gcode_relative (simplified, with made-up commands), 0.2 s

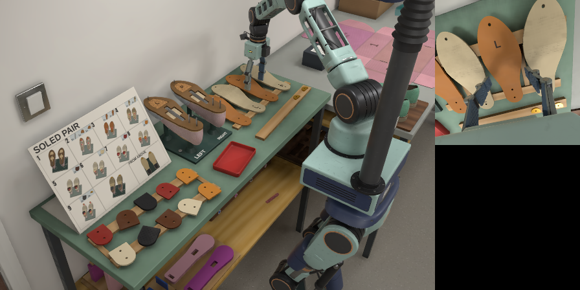R 556 -307 59, 1 1 -100, 0 -100 -1, 90. Base. Camera -279 1070 1006, 47 -63 -62, -80 -60 0

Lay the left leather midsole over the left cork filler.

G91 G1 X-0.3 Y-0.9 Z-4.9 A-0.1 B-0.1 C-0.1 S89.7
